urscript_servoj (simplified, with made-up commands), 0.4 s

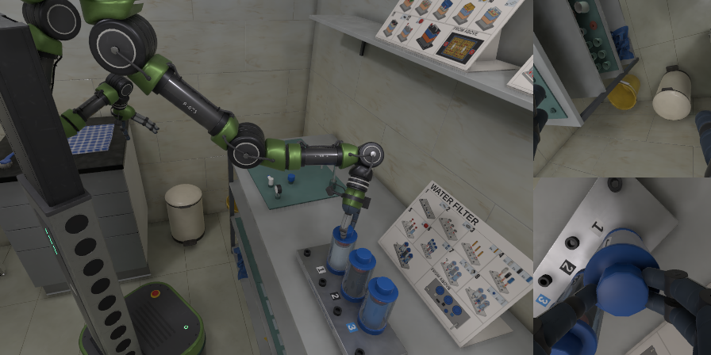R joints 46 41 51 -37 -110 -67, 446 -683 201, -1 0 -100, 97 25 -1, 35, tips 0 -27 145, 12 25 146, -12 25 146. L joints 6 -32 144 -23 -109 -64, 301 254 237, 41 -17 -90, -51 78 -37, 126, tips 0 75 145, 12 -74 147, -12 -74 147. Torso joints 828. Base. Camera -282 -987 883, 62 55 -56, 68 -73 4
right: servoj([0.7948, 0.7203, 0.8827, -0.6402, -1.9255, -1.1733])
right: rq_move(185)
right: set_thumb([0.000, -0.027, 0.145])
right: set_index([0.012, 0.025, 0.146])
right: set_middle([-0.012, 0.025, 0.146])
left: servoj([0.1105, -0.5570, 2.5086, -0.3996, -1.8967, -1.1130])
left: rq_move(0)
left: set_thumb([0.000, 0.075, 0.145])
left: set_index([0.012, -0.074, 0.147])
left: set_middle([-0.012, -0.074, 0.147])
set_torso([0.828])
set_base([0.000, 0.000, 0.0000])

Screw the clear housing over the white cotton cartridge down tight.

right: servoj([0.7946, 0.7127, 0.8978, -0.6444, -1.9205, -1.1885])
right: rq_move(214)
right: set_thumb([0.000, -0.012, 0.140])
right: set_index([0.012, 0.014, 0.143])
right: set_middle([-0.012, 0.014, 0.143])
set_base([0.000, 0.000, -0.0002])
